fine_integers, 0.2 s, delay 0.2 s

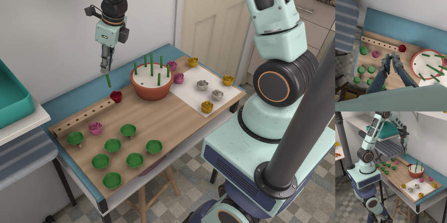R 544 151 1007, 20 13 -97, 53 -85 0, 8. Base. Camera -146 531 1586, 50 -49 -72, -67 -74 3
54401,15137,100660,-29354,-8514,-3583,823,0,0,0

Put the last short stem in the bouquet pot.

53210,5523,101735,-30253,-5737,-3611,46,-3,-5,0
